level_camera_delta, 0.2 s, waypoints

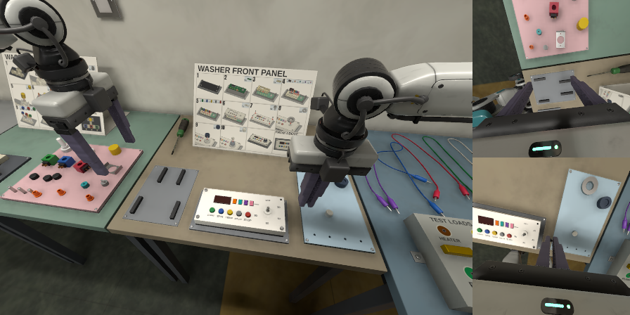R 159 363 230, 0 100 0, 100 0 -8, 7. L -289 304 323, 0 100 0, 14 0 99, 101. Base. Camera 452, 0 70 71, 100 0 0

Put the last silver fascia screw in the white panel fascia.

R483501508500463500493 L500500500 B500500500
